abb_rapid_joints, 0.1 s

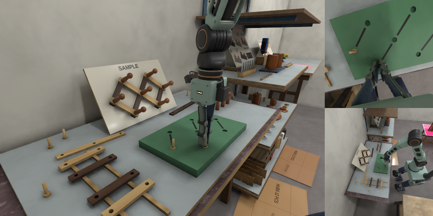R joints -3 28 -22 129 24 26 -27, 380 -106 786, 0 0 -100, -20 -98 0, 6. Torso joints 290. Base. Camera 242 387 1073, 46 -81 -36, -87 -50 0
MoveAbsJ [-2.5,28.2,-21.7,129.4,23.6,26.0,-26.7], vmax, fine, tool0;
g_MoveTo 6.5;
Set_torso [290.1];
Set_base [0.0,0.0,0.0];

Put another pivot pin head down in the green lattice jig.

g_MoveTo 27.7;
